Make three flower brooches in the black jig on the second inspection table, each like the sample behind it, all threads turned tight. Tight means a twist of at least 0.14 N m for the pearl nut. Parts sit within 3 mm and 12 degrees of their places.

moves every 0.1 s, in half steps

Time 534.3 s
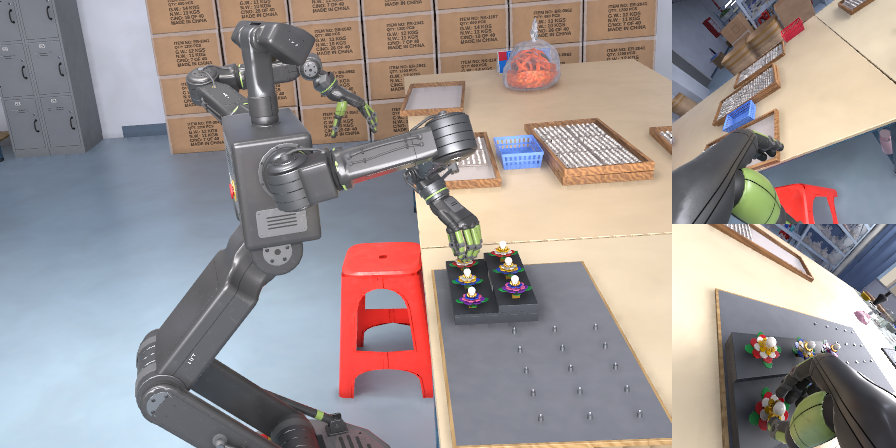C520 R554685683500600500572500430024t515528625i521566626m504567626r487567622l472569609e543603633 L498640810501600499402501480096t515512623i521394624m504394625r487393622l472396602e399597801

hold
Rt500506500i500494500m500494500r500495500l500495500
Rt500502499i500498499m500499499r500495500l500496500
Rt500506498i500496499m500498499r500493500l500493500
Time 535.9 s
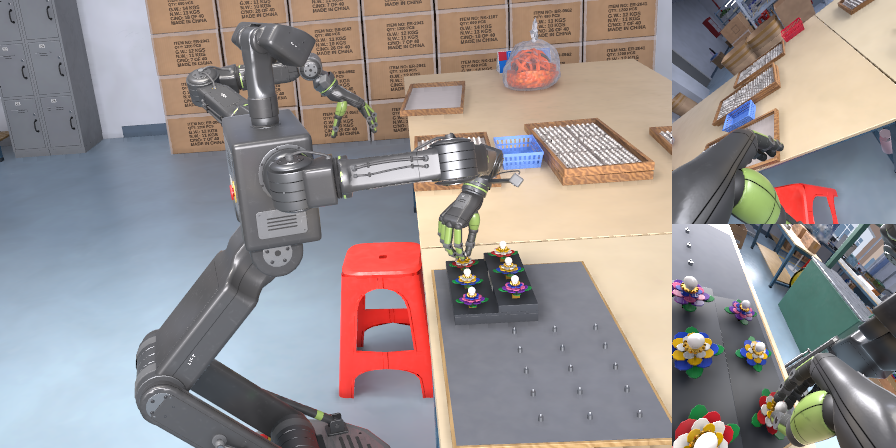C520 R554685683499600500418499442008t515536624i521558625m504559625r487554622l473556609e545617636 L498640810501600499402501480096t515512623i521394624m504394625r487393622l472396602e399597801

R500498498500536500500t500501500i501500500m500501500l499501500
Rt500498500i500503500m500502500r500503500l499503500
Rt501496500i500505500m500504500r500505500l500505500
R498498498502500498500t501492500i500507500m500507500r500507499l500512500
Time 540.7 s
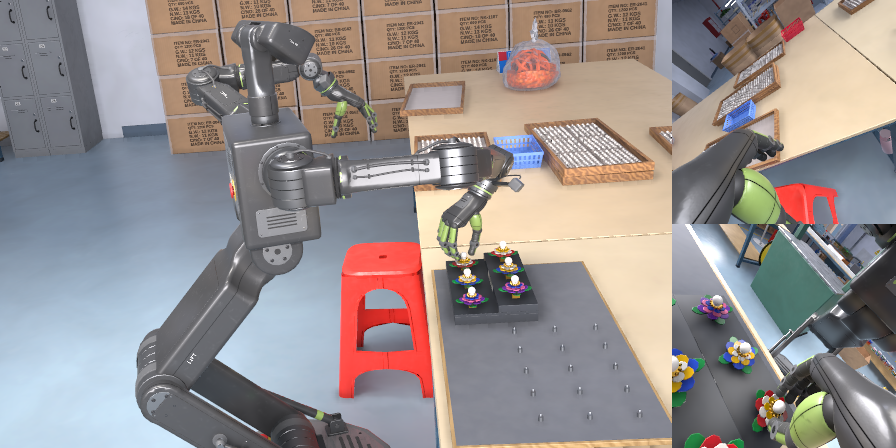C520 R554685684499600501410499457025t515527624i521567625m504567625r487567621l472569609e545618634 L498640810501600499402501480096t515512623i521394624m504394625r487393622l472396602e399597801

R499498496
hold
R498498498500500498500
hold
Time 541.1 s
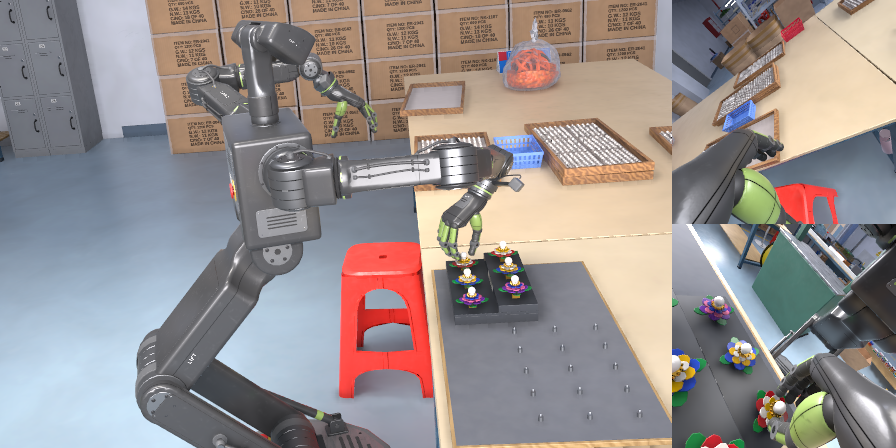C520 R554685683500600500410500457025t515527624i521567625m504567625r487567621l472569609e545617634 L498640810501600499402501480096t515512623i521394624m504394625r487393622l472396602e399597801

Rt500510500i500490500m500490500r500490500l500495500
Rt501505499i500498499m500499500r500495500
Rt500503500i500496500m500497500l500495500
Rt500503500i500495500m500495500r500496500l500494500
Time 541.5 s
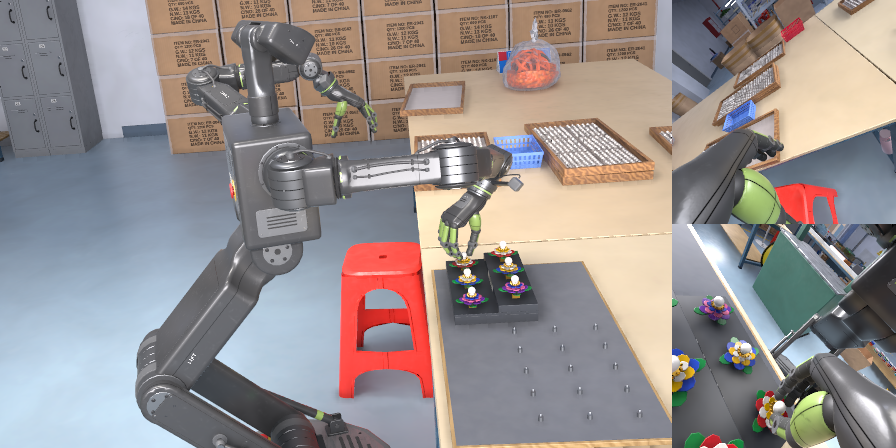C520 R554685683500600500410500457015t515533624i521562625m504563625r487561621l472564609e545617634 L498640810501600499402501480096t515512623i521394624m504394625r487393622l472396602e399597801

Rt500502501i500497501m500496501
Rt500503500i500495500m500495500
Rt501505498i500496498m501500499r500496500l501496500
Rt502514495i499491496m501498498
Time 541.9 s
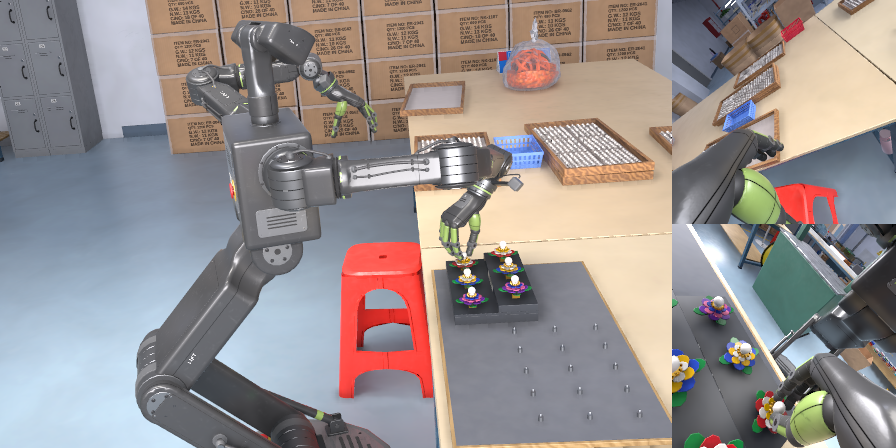C520 R554685683500600500410500457010t515534624i521559626m504558625r487557622l472559609e545617634 L498640810501600499402501480096t515512623i521394624m504394625r487393622l472396602e399597801

Rt502521492i499488495m501496498
Rt502521492i499487495
Ri499486495m500495498r500499500l500499500
Ri499485495m500494498
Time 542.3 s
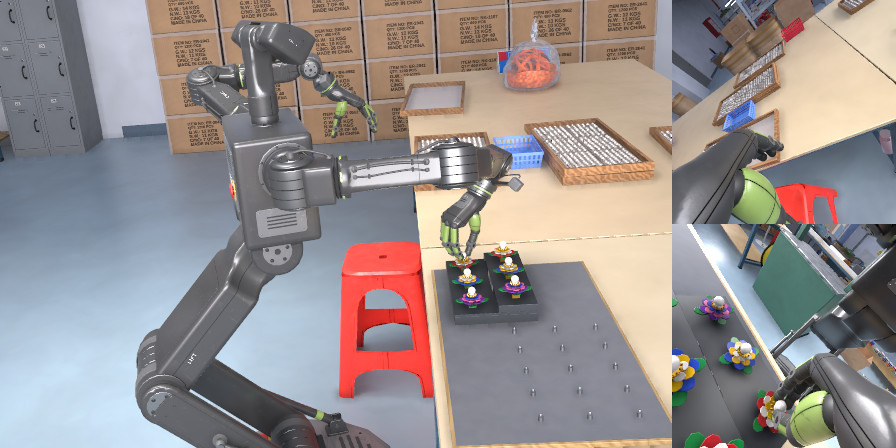C520 R554685683500600500410500457007t515537623i522559625m504558625r487554622l473556609e545617634 L498640810501600499402501480096t515512623i521394624m504394625r487393622l472396602e399597801

R497498496500524500500m500493497r500499500l500499500
R497500494500568500500t503519492
R499500494500596500500
R499500494500606500500t505516494i498489496m500494497
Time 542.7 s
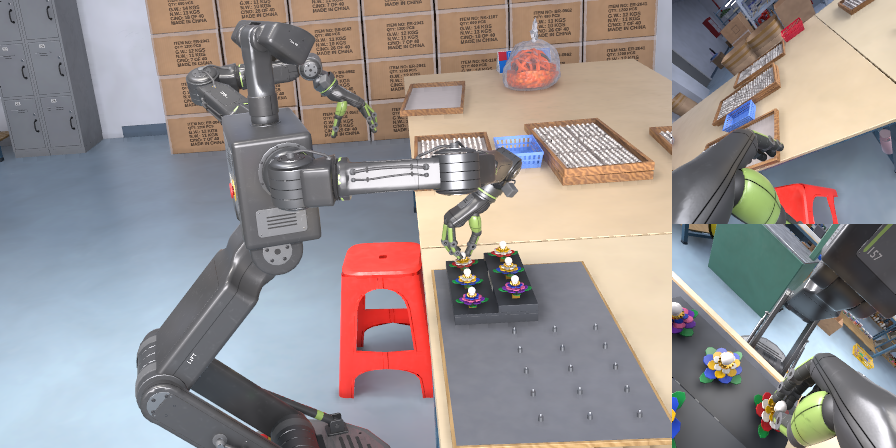C520 R554685683500600500400500498006t512537623i522558625m504558625r487553622l473556609e544619625 L498640810501600499402501480096t515512623i521394624m504394625r487393622l472396602e399597801

R499500494502608500500t507517494i498489496m500493497
R497500494502610500500t509516494e477488400 Le500502500
R497498494500608500500t509516495m501493497
R497498494500608500500t509515495i499490496
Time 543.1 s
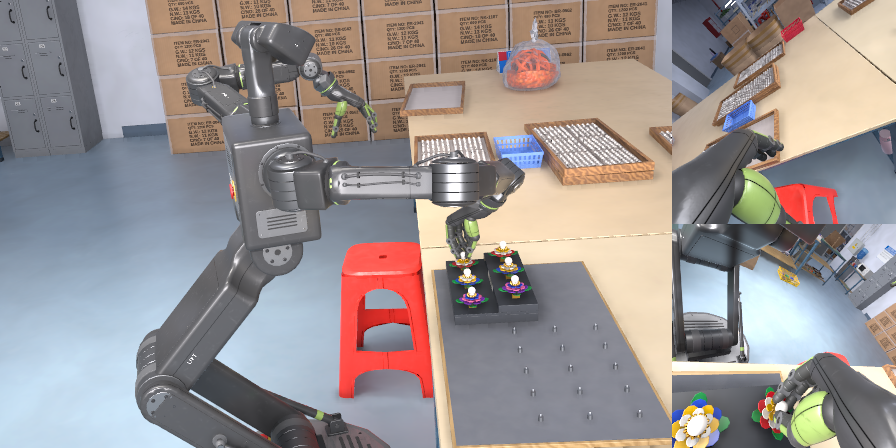C520 R554685682500600499430500571006t512537623i522557625m503558625r487553622l473555609e540616605 L498640810501600499402501480096t515512623i521394624m504394625r487393622l472396602e399597801

R497498496502568500500
R499500496502500500500t507514495i498491496
R500500498502466500500t503507498i499496499m500497499
Rt499500500i500499500m500501500
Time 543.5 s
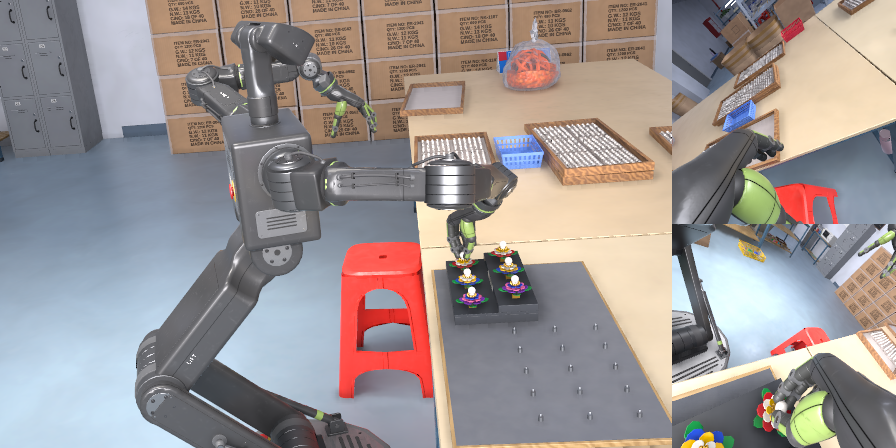C520 R554685682500600500442500582006t514537623i521558625m504558625r487553622l473555609e538616600 L498640810501600499402501480096t515512623i521394624m504394625r487393622l472396602e398597801

R500500498500494500500t498498500i501501500m500503500r500502500l500502500
Rt499496500i500503500m500504500r500505500l500505500
Rt500493500i500508499m500508500r500514500l500511500
Rt501493500i499508499m500508500r500512500l501508500
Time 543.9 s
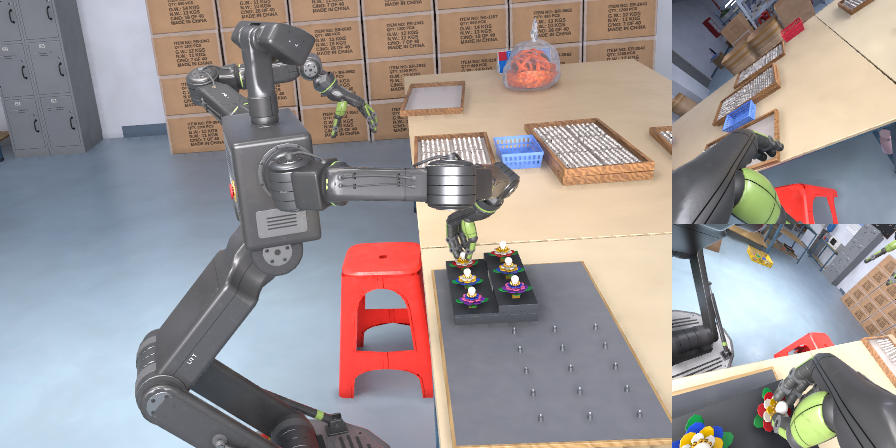C520 R554685682500600500440500580015t513532624i522562625m503563625r487559622l473561609e538616601 L498640810501600499402501480096t515512623i521394624m504394625r487393622l472396602e399597801

Rt502495501i499505500m500505501l500507500
R500498500m500500501l500504500
R502498500500480500500
R502498498500442500500
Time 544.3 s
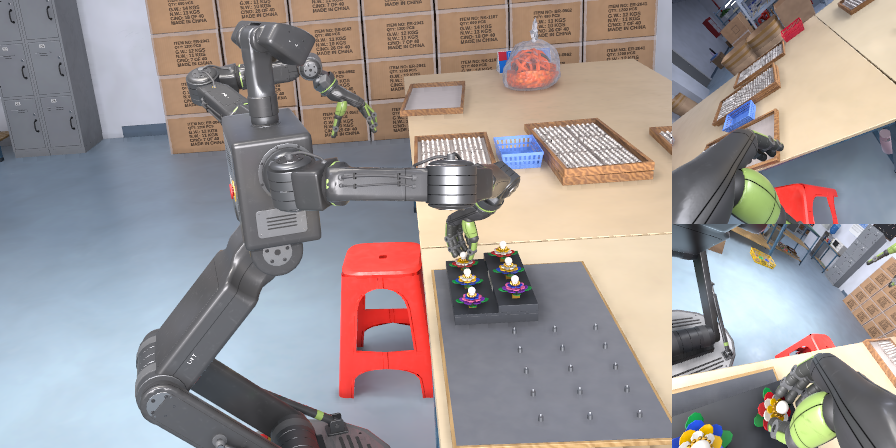C520 R554685682500600500435500576025t515527625i521567625m503567626r487567622l473568610e539616602 L498640810501600499402501480096t515512623i521394624m504394625r487393622l472396602e399597801

R502500500500418500500
R502498502500410500500
R500498502500408500500
R500496502500408500500
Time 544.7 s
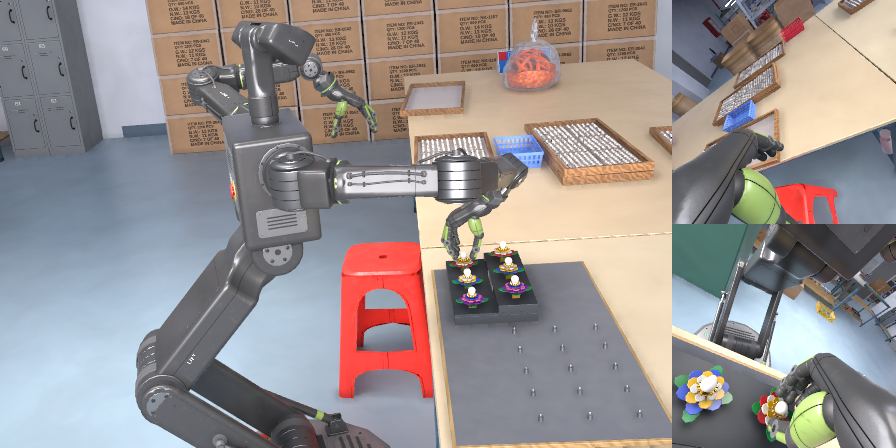C520 R554685683500600500402500521024t515527625i521567625m503567626r487567622l473568609e544619619 L498640810501600499402501480096t515512623i521394624m504394625r487393622l472396602e399597801

R500498500500410500500
R498498500500410500500
R498498500498430500500
R500498498498466498500
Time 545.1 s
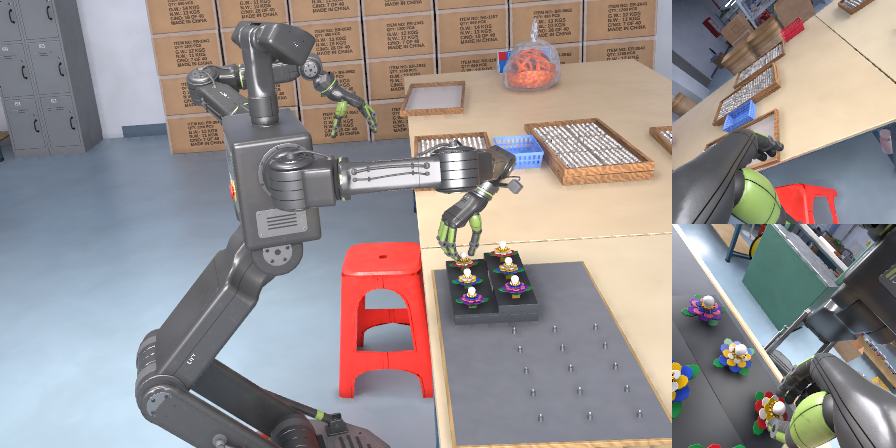C520 R554685683499600500408499460024t515527625i521567625m503567626r487567622l473568609e545619632 L498640810501600499402501480096t515512623i521394624m504394625r487393622l472396602e399597801

hold
hold
hold
hold
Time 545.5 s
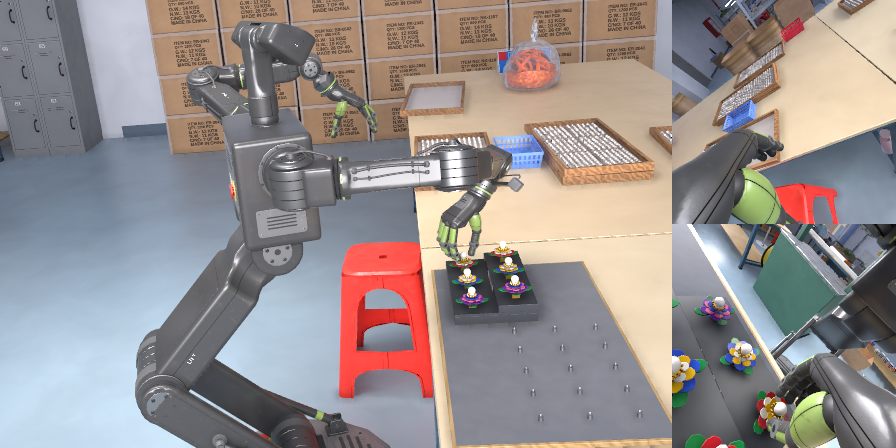C520 R554685683500600500410500456024t515527625i521567625m503567626r487567622l473568609e545618633 L498640810501600499402501480096t515512623i521394624m504394625r487393622l472396602e399597801

R498498500
R496498503
hold
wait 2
R499498496
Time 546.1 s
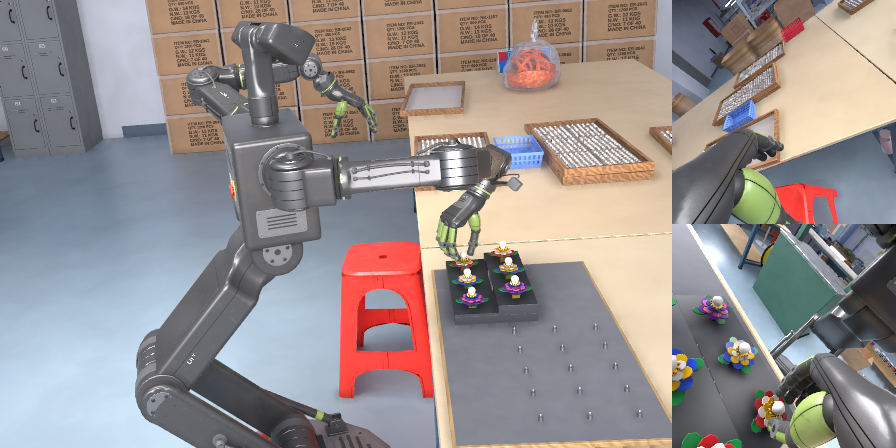C520 R554685684500600500410500456024t515527625i521567625m503567626r487567622l473568609e545618634 L498640810501600499402501480096t515512623i521394624m504394625r487393622l472396602e399597801

R501498496t500506500i500494500m501494500r500494500l500495500
Ri500490500r500490500
Rt500506500i500495500m500494500r500495500l500495500
Rt500505500i500495500m500494500r500495500l500494500
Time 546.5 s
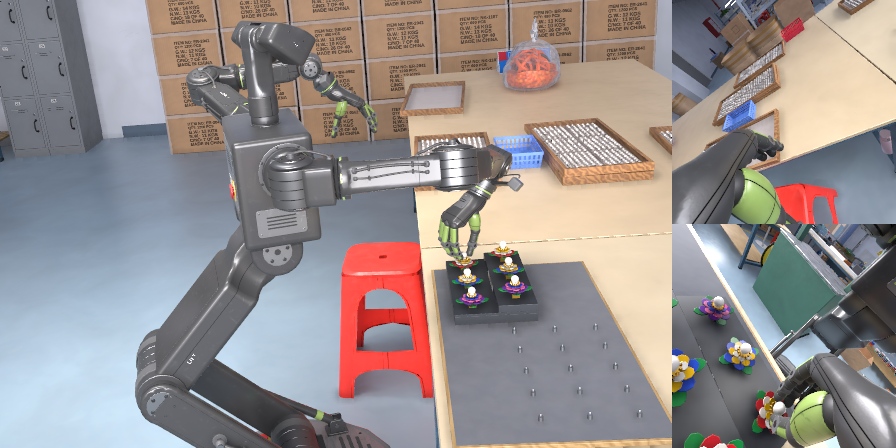C520 R554685683500600500410500456013t515533625i521560626m504561626r487560622l473564610e545618633 L498640810501600499402501480096t515512623i521394624m504394625r487393622l472396602e399597801

Rt500504499i500497499m500498499r500494500l500492500
Rt501509497i500493498m500498498
Rt501509496
Rt501510497i499492498m500497499r500498500l500498500
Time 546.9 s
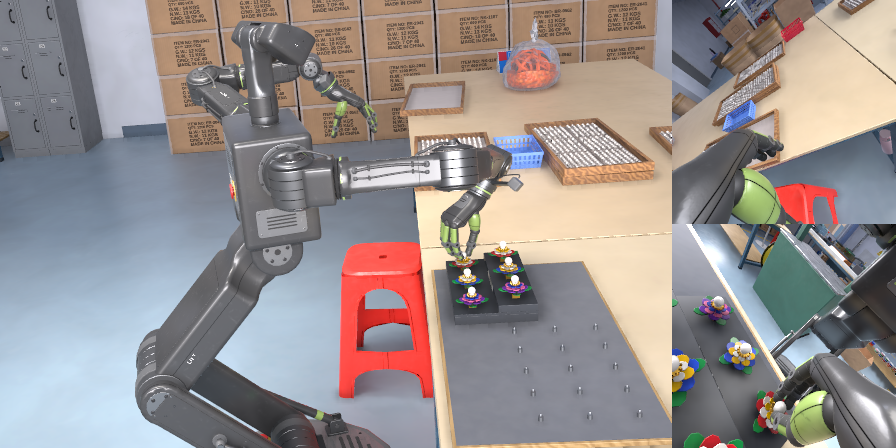C520 R554685683500600500410500456008t515535624i522559626m504558625r487554622l473556610e545618633 L498640810501600499402501480096t515512623i521394624m504394625r487393622l472396602e399597801

R500498498500508500500t502512496i499490497m500496499
R499498496500544500500t502515495i499489496r500499500e500498474
R499498494502586500500t502516495i499489496
R499500494502604500500i499489496m500495498
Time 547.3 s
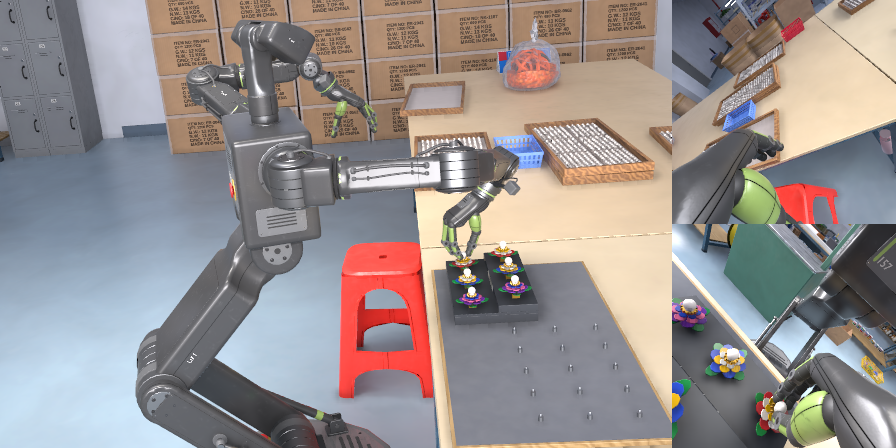C520 R554685683500600500401500488007t512536624i522557625m504559625r487553622l473555610e545618627 L498640810501600499402501480096t515512623i521394624m504394625r487393622l472396602e399596801

R499500494500608500500t506517494
R497498494500608500500t509518494m501492497
R497498496502608500500t510517494e473484403 Le500500498
R497498496502608500500t508515495m501493497
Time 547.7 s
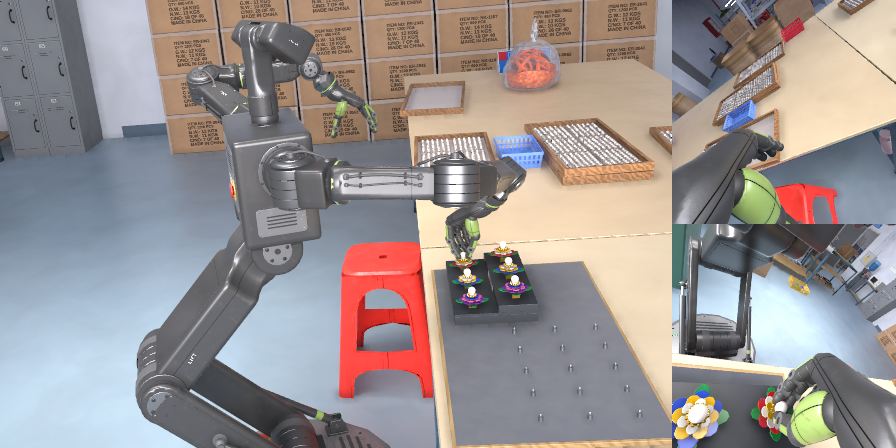C520 R554685683500600499423500564007t513536624i522557625m504559625r487553622l473555610e541617607 L498640810501600499402501480096t515512623i521394624m504394625r487393622l472396602e398596801

R495498495502594500500t507514495i498491496
R497498496502534500500t505513496i498491497m500496498
R500498498500476500500t503510497i499493498m500497499
R502500500500468500500t500503499i500497499m500499500
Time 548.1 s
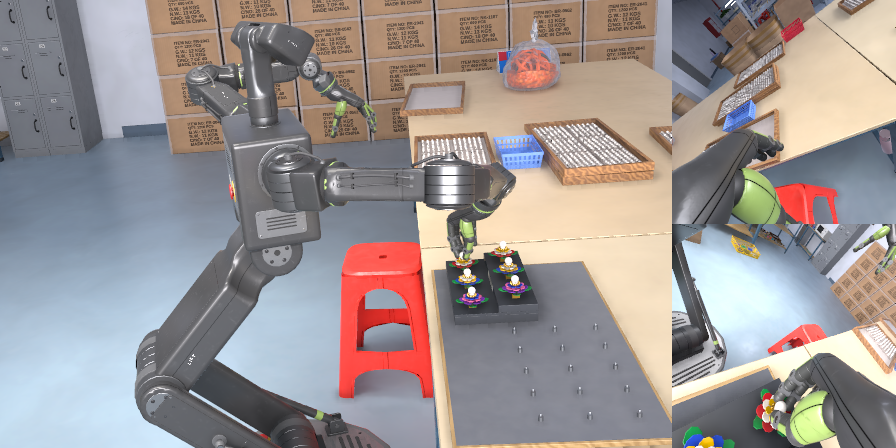C520 R554685682500600500445500583007t516536624i521559626m504557624r487553622l473555610e538616600 L498640810501600499402501480096t515512623i521394624m504394625r487393622l472396602e398596801

Rt499499500i501500500m500502501r500501500l500501500
Rt498497500i501502499m500504500r500504500l500504500
Rt499495500i500504500m500506500r500506500l500506500
R497498496t500492500i500508499m501509500r500514500l500512500
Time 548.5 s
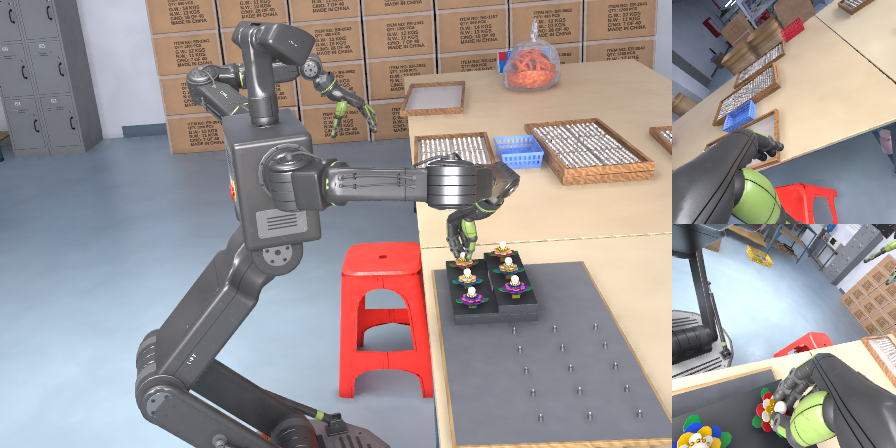C520 R554685682500600500440500580013t514533624i522561625m504561625r487556622l473558610e539616601 L498640810501600499402501480096t515512623i521394624m504394625r487393622l472396602e399596801

Rt500494500i499506500m500506500r500511500
Rm500503500
R500500498500492500500t500499500l500503500
R500500498500462500500
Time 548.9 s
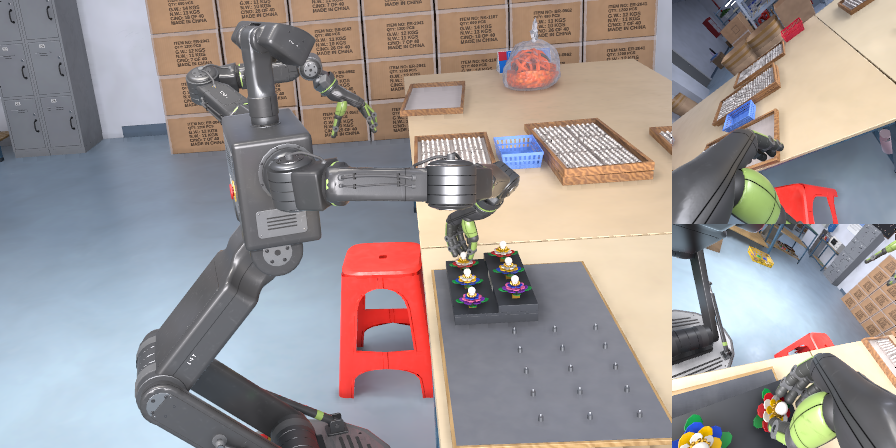C520 R554685682500600500439500579024t515527624i521567625m504566625r487567622l473568610e539616601 L498640810501600499402501480096t515512623i521394624m504394625r487393622l472396602e399596801

R502500500500428500500
R502498502500412500500
R500498502500410500500
R500498502500410500500
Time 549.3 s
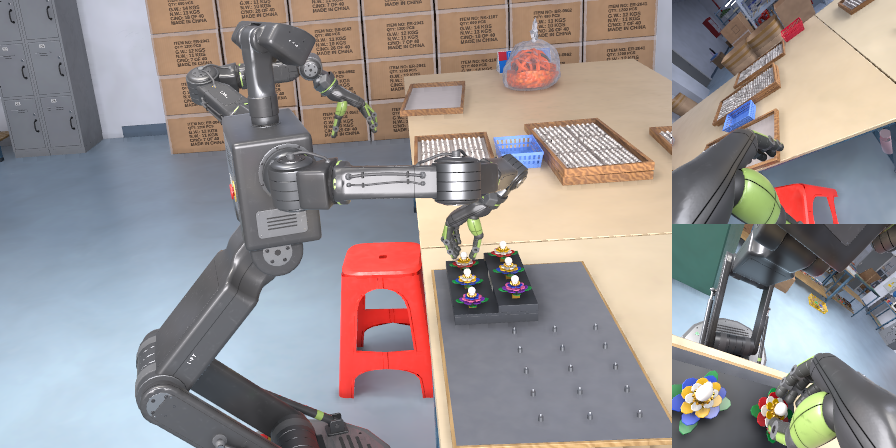C520 R554685683500600500405500530025t515527624i521567625m504566625r487567622l472569610e543619616 L498640810501600499402501480096t515512623i521394624m504394625r487393622l472396602e398596801

R500498500500408500500
R500498500500408500500
R500498500498416500500
R500496500498446500500
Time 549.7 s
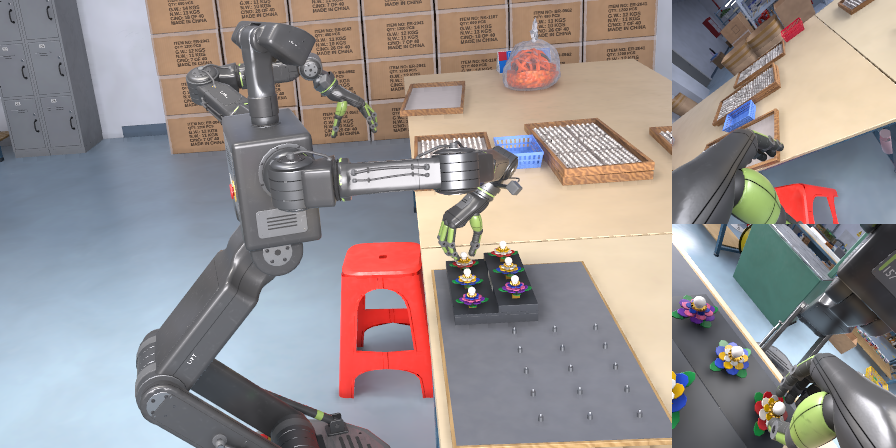C520 R554685683499600500407499464025t515527624i521567625m504566625r487567622l472569610e545619632 L498640810501600499402501480096t515512623i521394624m504394625r487393622l472396602e399596801

hold
R500498498500498498500
hold
hold
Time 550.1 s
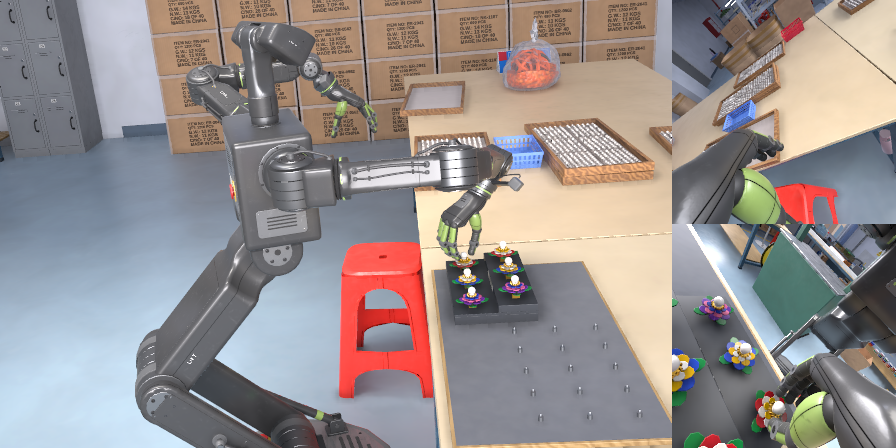C520 R554685683500600500410500456025t515527624i521567625m504566625r487567622l472569610e545619633 L498640810501600499402501480096t515512623i521394624m504394625r487393622l472396602e399596801

R500500498
Rt500506500i500494500m500495500r500495500l500494500
Rt501503500i500498500m501500500r500494500l500495500
Rt501511497i500494498m500498499r500494500l500495500
Rt500504500i500494500m500495500r500494500l500494500
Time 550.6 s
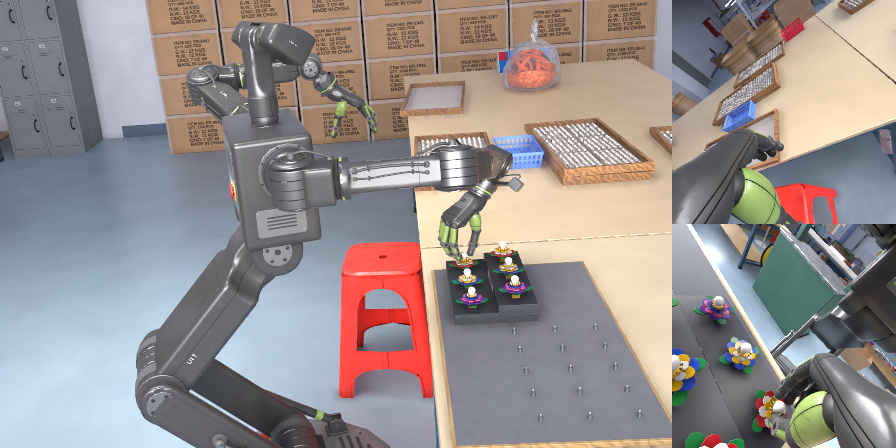C520 R554685683500600500410500457017t515532624i521563625m504565625r487562622l472564610e545619633 L498640810501600499402501480096t515512623i521394624m504394625r487393622l472396602e399596801

Rt500502501i500496501m500496501
Rt500494502i500503501m500496501
Rt500499500i500501499m500498500r500498500l500498499
Rt501511497i500492498m500497499r500499500
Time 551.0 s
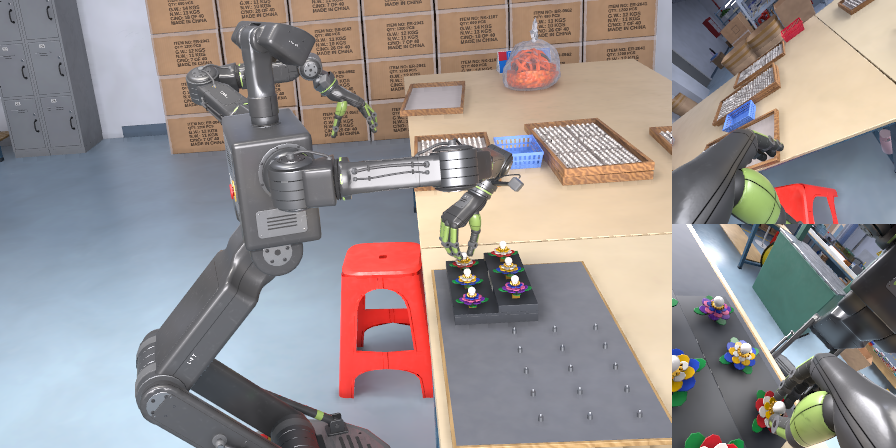C520 R554685683500600500410500457015t515531625i521562626m504560626r487557622l472558609e545619633 L498640810501600499402501480096t515512623i521394624m504394625r487393622l472396602e399596801

Rt502521493i499486496m500496498l500501500
Rt500501500i500501500m500499500r500499500l500500501
Rt501507498i499496498m500498499r500498500l500499500
Rt502516494i499490496m500495498
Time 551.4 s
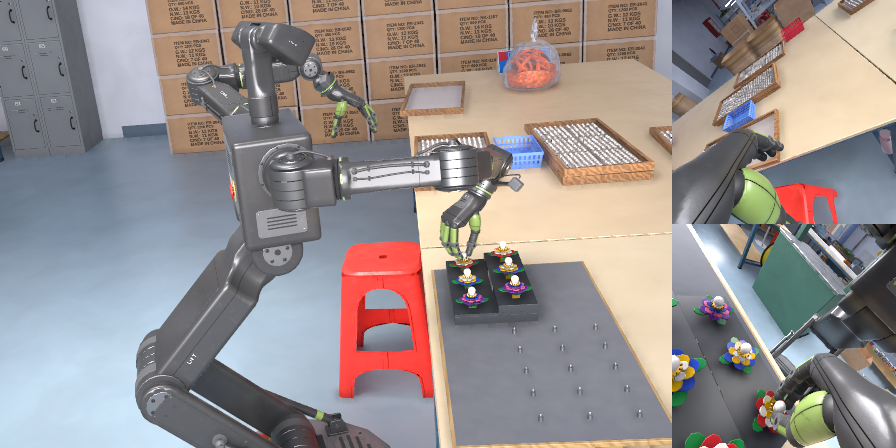C520 R554685683500600500410500457009t515535624i521561625m504558625r487556622l472558610e545619633 L498640810501600499402501480096t515512623i521394624m504394625r487393622l472396602e399596801

Rt503523491i499486495m500494498
Rm501494498
R500498498500506500500i499485494m501493497r500499500l500499500
R499500496500544500500e502498473
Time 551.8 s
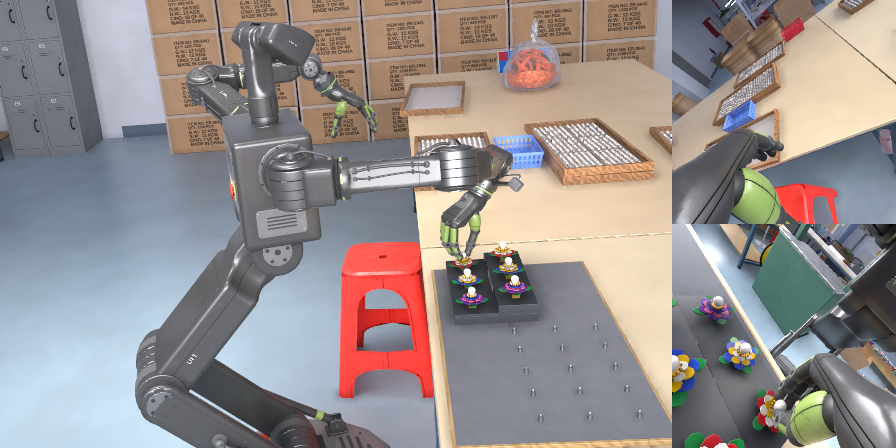C520 R554685684500600500409500458007t515538623i521561625m504558625r487555622l472557609e545619633 L498640810501600499402501480096t515512623i521394624m504394625r487393622l472396602e399596801

R499500494500586500500
R499500492500604500500
R497500494502608500500
R497500494502608498500t508521491i500487495m501491496
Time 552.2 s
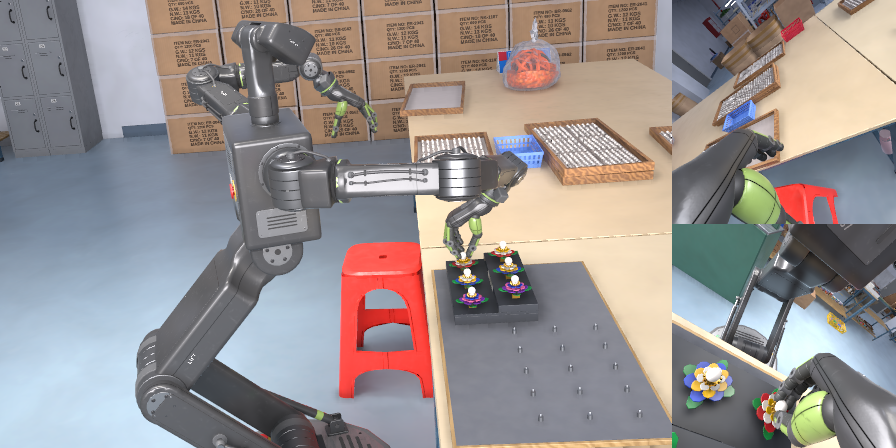C520 R554685683500600500404500528006t511538623i521559625m504559625r487554622l472556609e543619617 L498640810501600499402501480096t515512623i521394624m504394625r487393622l472396602e399596801

R497500494500608500500
R497500496500608500500t511520492i499489496e468478410
R497498496502596500500
R497498496502536500500
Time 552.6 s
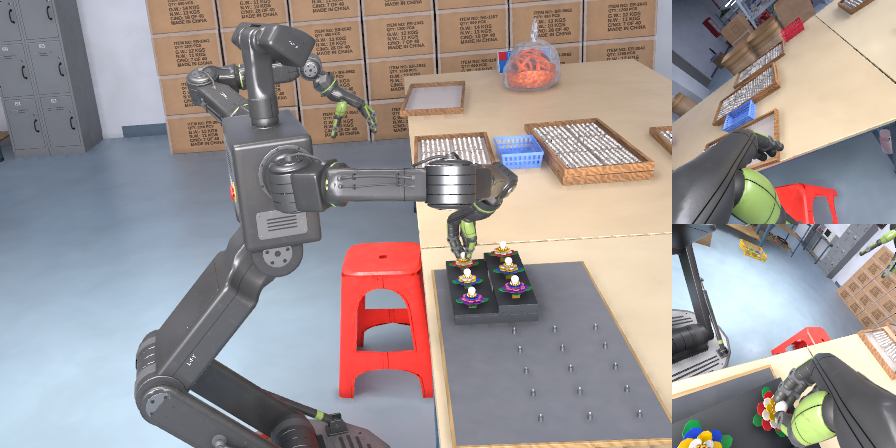C520 R554685683500600500451500587006t511538623i521558624m504559625r487554622l472556609e537615599 L498640810501600499402501480096t515512623i521394624m504394625r487393622l472396602e399597801

R499498496502476500500t508516494i499492497m500493497
R502500500500468500500t502505498i500497499m500498499
Rt498499500i500500499m500502500r500501500l500501500
Rt498497500i500502500m500504500r500504500l500504500
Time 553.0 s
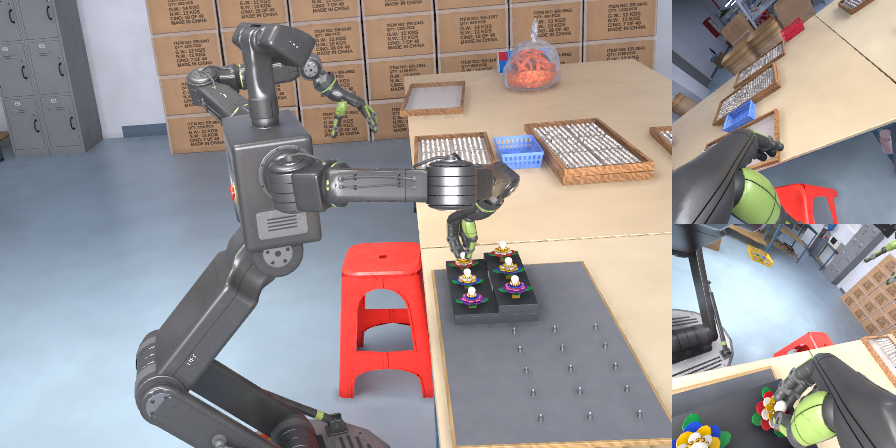C520 R554685683500600500440500580008t512536623i522559625m504559625r487554622l472556609e539616601 L498640810501600499402501480096t515512623i521394624m504394625r487393622l472396602e399597801

Rt499496500i500504500m500505500r500506500l500506500
Rt502492500i500508500m500507500r500509499l500508500
Ri500507500r500508500l500508500
Rt503495501i500503501m500502501r500507500l500507500
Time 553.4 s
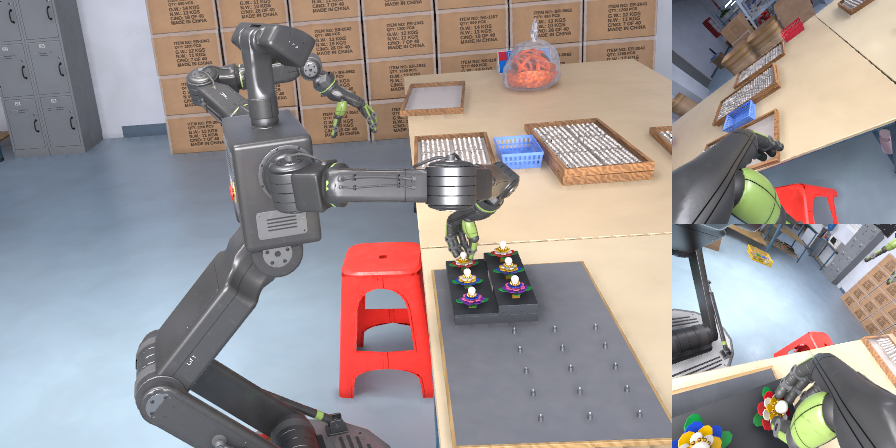C520 R554685682500600500440500580023t512529623i522567625m504567625r487563621l472565609e538616601 L498640810501600499402501480096t515512623i521394624m504394625r487393622l472396602e399597801

R500498498500492500500
R500498498500462500500m500499500
R502500500500428500500t501500500
R502500502500412502500i499500500
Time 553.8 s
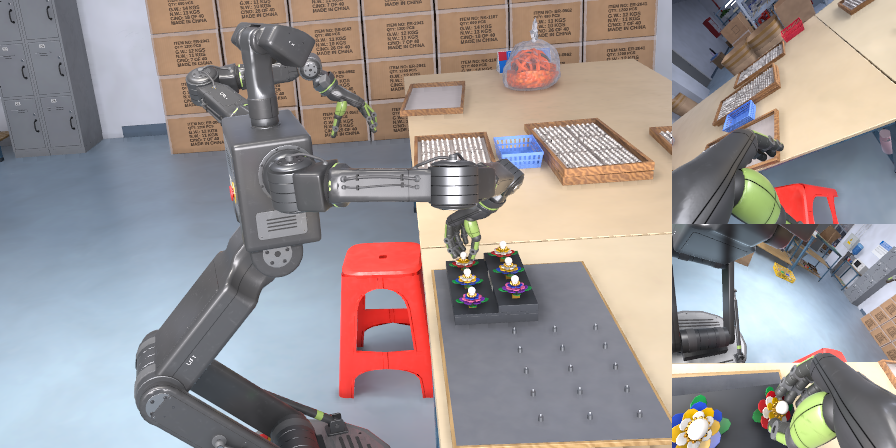C520 R554685682500600500420500560024t514527624i522567626m504566625r487567622l472569609e541618608 L498640810501600499402501480096t515512623i521394624m504394625r487393622l472396602e399597801

R500498502500408502500
R500498500500410500500
R500496500500410500500
R500498500500408500500
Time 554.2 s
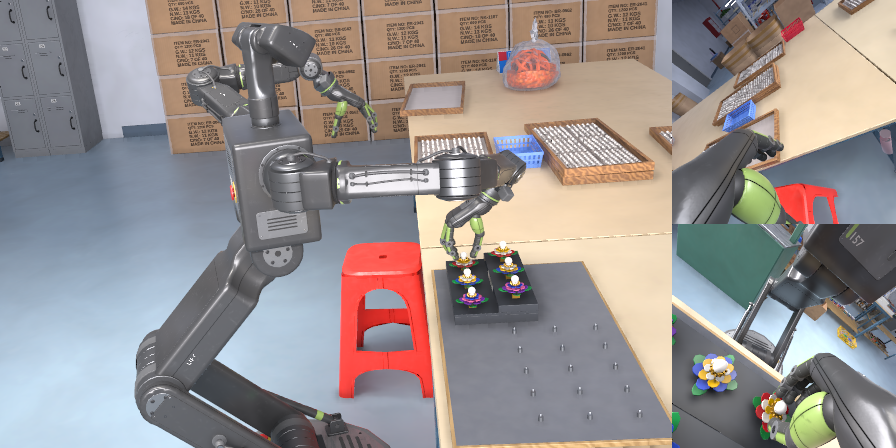C520 R554685683499600501400499496024t515527624i521567626m504566625r487567622l472569609e544620625 L498640810501600499402501480096t515512623i521394624m504394625r487393622l472396602e399597801

R500498500500414498500e504488566
R500498500498448498500
hold
R497500496500498500500
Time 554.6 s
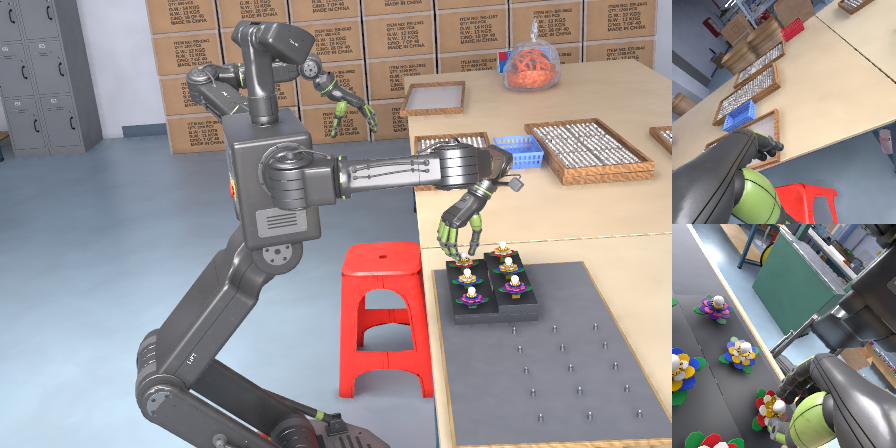C520 R554685684500600500410500457024t515527624i521567626m504566625r487567622l472569609e545618634 L498640810501600499402501480096t515512623i521394624m504394625r487393622l472396602e399596801

hold
R500498498500500500500
hold
hold
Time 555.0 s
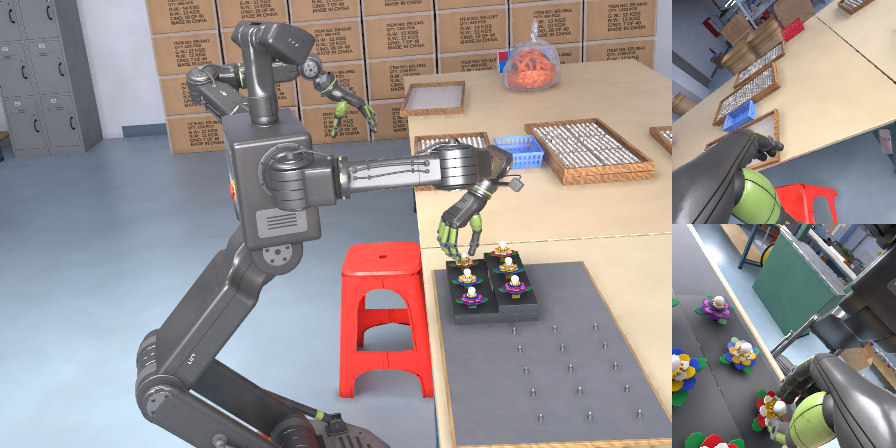C520 R554685683499600500410500456024t515527624i521567626m504566625r487567622l472569609e545618634 L498640810501600499402501480096t515512623i521394624m504394625r487393622l472396602e398596801

R498498500
Rt500505500i500494500m500495500r500495500l500495500
R498496498t500510500
Ri500493500m500495500r500495500l500495500
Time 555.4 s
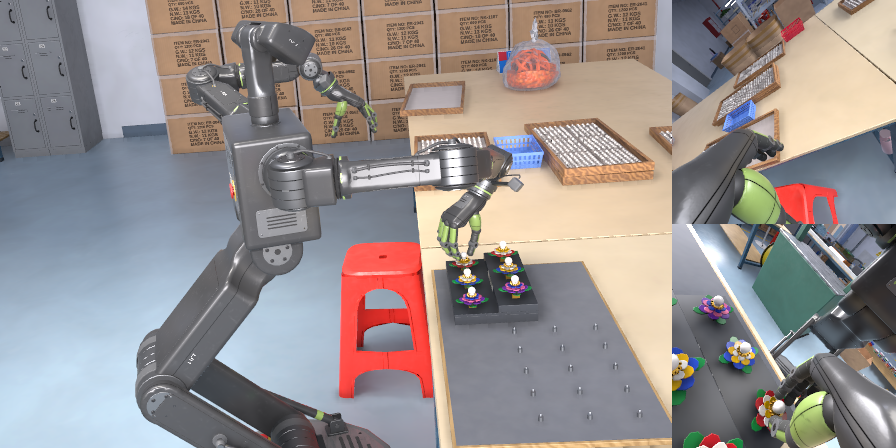C520 R554685684499600500410499456016t515531624i521562626m504562625r487563622l472565609e545618634 L498640810501600499402501480096t515512623i521394624m504394625r487393622l472396602e398596801

R500498498t500504500i500494500m500495500r500495500l500495500
Rt501500500i500498499m500499500r500493500l500493500
Rt501509497i500494498m500499499
Rt502519493i500490496m500497498
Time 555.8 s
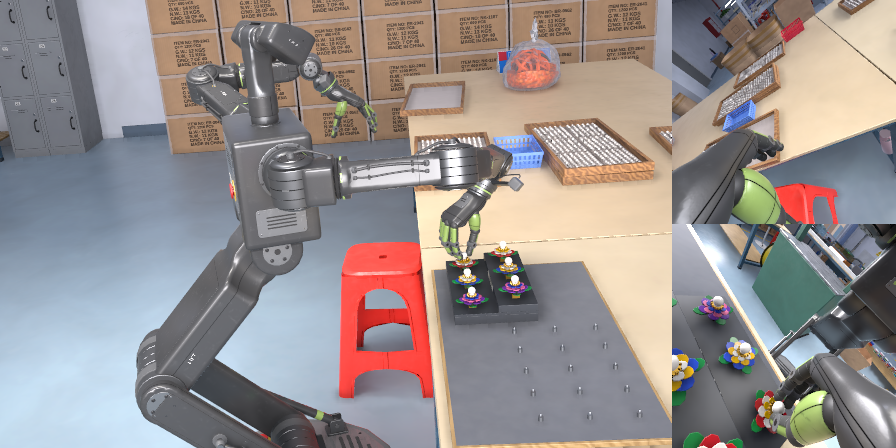C520 R554685684499600500410500457011t515534624i521560626m504559625r487556622l472558609e545618634 L498640810501600499402501480096t515512623i521394624m504394625r487393622l472396602e398596801

Rt503525490i499486495m500495498
Rt503522491i499485494m500496498
Rt504521491i499483494m500495498r500499500l501499500
R500498498500508500500
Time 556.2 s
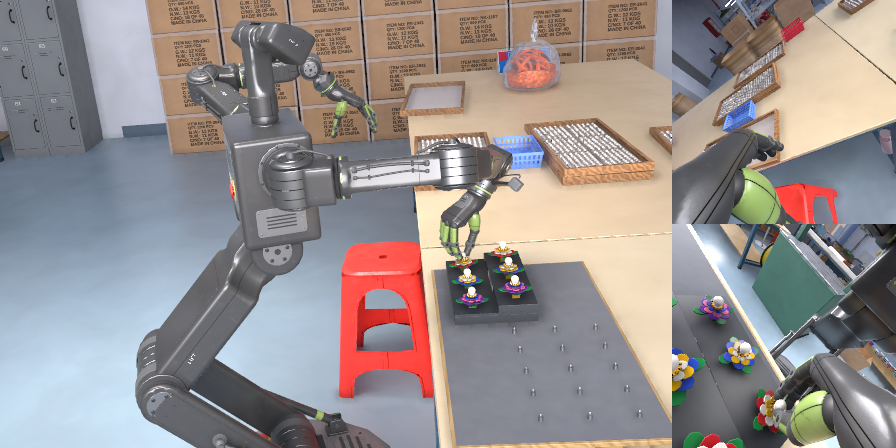C520 R554685684499600500410499456006t514539623i521561626m504558624r487555622l472557609e545618634 L498640810501600499402501480096t515512623i521394624m504394625r487393622l472396602e398596801

R499498496500544498500t504520492m501494498
R499500494500584498500t504519492
R499500494502604500500
R499500494502608500500t507517493i498486494
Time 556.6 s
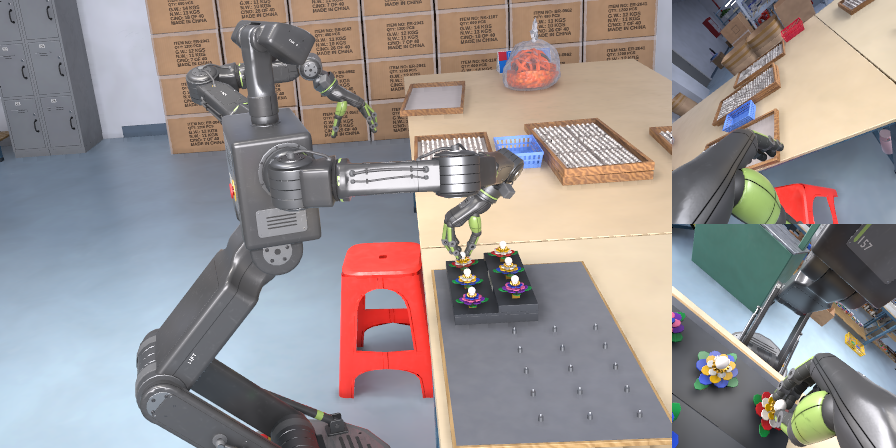C520 R554685683500600500400500508005t511539623i523560626m504558625r487554622l473556609e544619622 L498640810501600499402501480096t515512623i521394624m504394625r487393622l472396602e398596801

R497500494500608500500t509515494i498487495m500495497e482492404
R497498494500608500500t512514495 Le500508502
R497498496502608500500i498489496
R495498497502596500500t512516494m500492497e468474422
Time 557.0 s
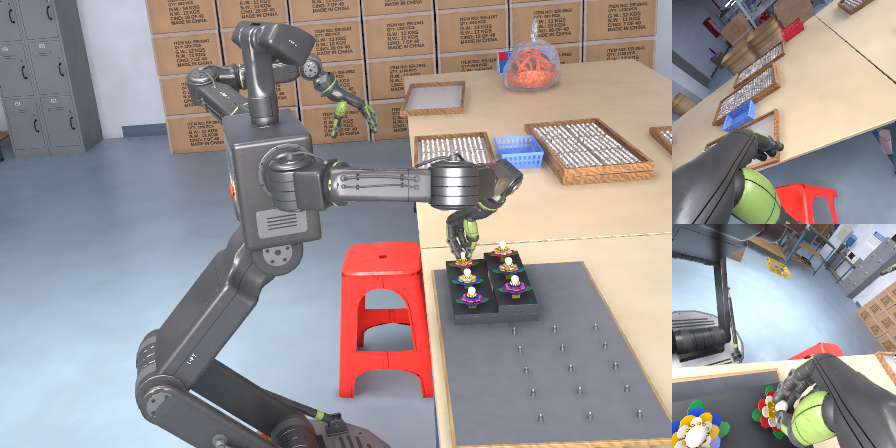C520 R554685683500600499437501578005t511538623i522557625m504560625r487554622l473556609e539617602 L498640810501600499402501480096t515512623i521394624m504394625r487393622l472396602e399597801

R496496499502536500500t511518493
R500498500502476500500t509514495i499493497m501493497
R502498500502468500500t503505499i499498499m501497499
Rt500499500i500501500m500501500r500501500l500501500
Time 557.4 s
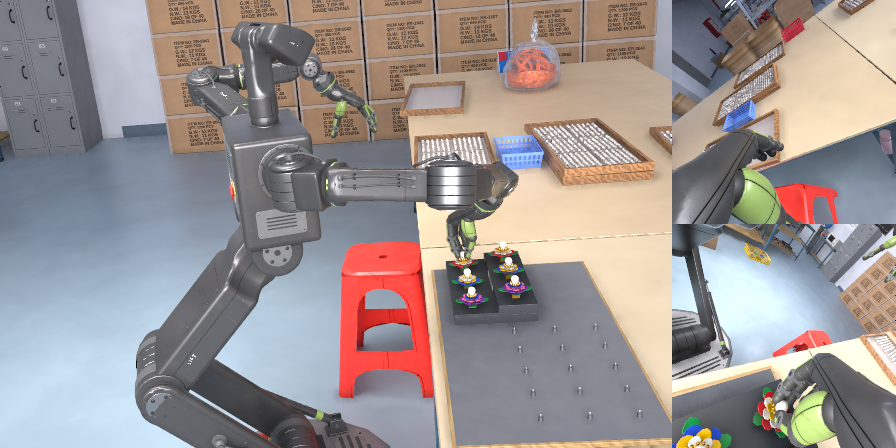C520 R554685683500600500441500580006t511538623i522557625m504561625r487554622l473556609e538616601 L498640810501600499402501480096t515512623i521394624m504394625r487393622l472396602e399597801

Rt499497500i500503500m500503500r500504500l500504500
Rt500495500i500505500m500505500r500506500l500506500
Rt503491500i500509500m500507499r500511500l500510500
Rt504492501i499507500m500505500l500508500
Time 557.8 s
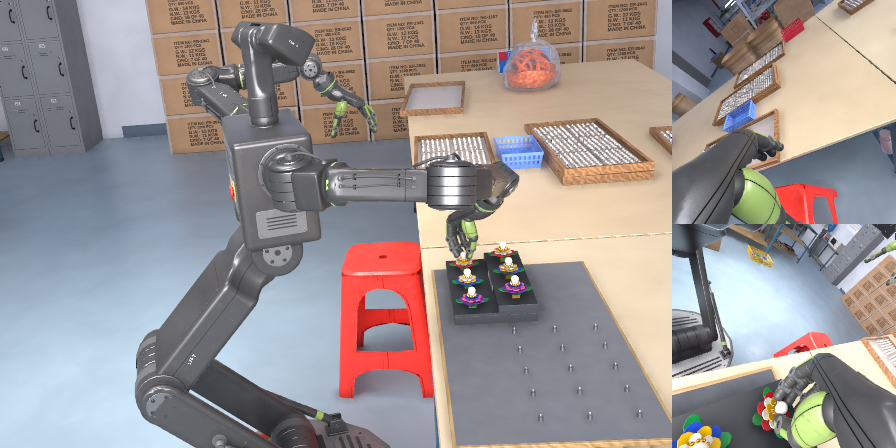C520 R554685683500600500440500580017t511532623i522562625m504566625r487561622l473562609e538616601 L498640810501600499402501480096t515512623i521394624m504394625r487393622l472396602e399597801

Rm500501500r500506500l500506500
Rt502498501l500503500
Rm500498500
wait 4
R499500496
